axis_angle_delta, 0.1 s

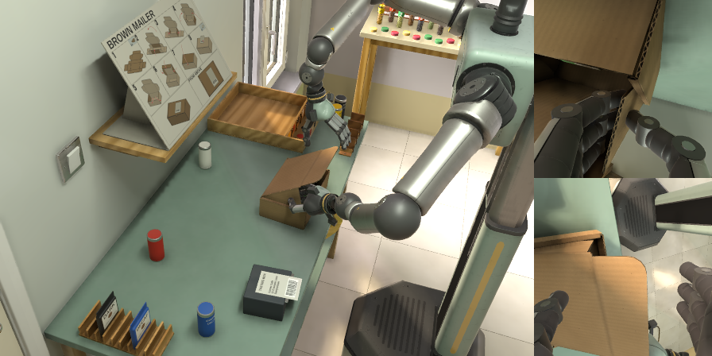R 462 -1 1022, -32 8 -94, -94 11 33, 115, tips 0 -67 145, 23 65 147, 0 65 147, -23 66 147. L 510 175 910, 76 -45 -48, 37 90 -24, 0, tips 0 11 143, 23 -3 145, 0 -5 145, -23 -7 146. Base. Camera 244 1423 2023, 21 -75 -63, -95 -31 4

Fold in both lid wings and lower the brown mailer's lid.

right position: 0.2 4.4 -1.0; rotation: -0.39 0.44 0.81 4.4; gripper: 11.5; thumb: 0.0 0.0 0.0; index: 0.0 0.0 0.0; middle: 0.0 0.0 0.0; ring: 0.0 -0.1 0.0
left position: 0.0 0.2 -0.3; rotation: 0.72 0.42 -0.55 0.8; thumb: 0.0 -1.0 -0.4; index: 0.0 1.4 -0.9; middle: 0.0 1.4 -0.8; ring: 0.0 0.6 -0.3
base: 0.0 0.0 0.0
